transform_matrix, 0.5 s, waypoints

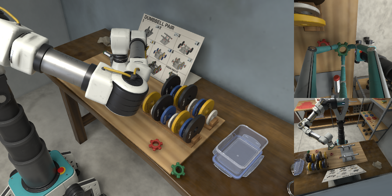R 398 -247 84, -14 -8 -99, -85 52 8, 35, tips 0 -24 199, 20 12 199, -20 12 199. Base. Camera -70 -881 797, 53 53 -66, 71 -71 0
matrix: -0.504 -0.852 -0.143 0.398 -0.851 0.518 -0.084 -0.247 0.146 0.080 -0.986 0.084; gripper: 0.035; thumb: 0.000 -0.024 0.199; index: 0.020 0.012 0.199; middle: -0.020 0.012 0.199
base: 0.000 0.000 0.000

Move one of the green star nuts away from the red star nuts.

matrix: -0.509 -0.848 -0.150 0.367 -0.847 0.524 -0.087 -0.270 0.152 0.083 -0.985 0.032; gripper: 0.020; thumb: 0.000 -0.012 0.195; index: 0.005 0.002 0.193; middle: -0.004 0.002 0.194
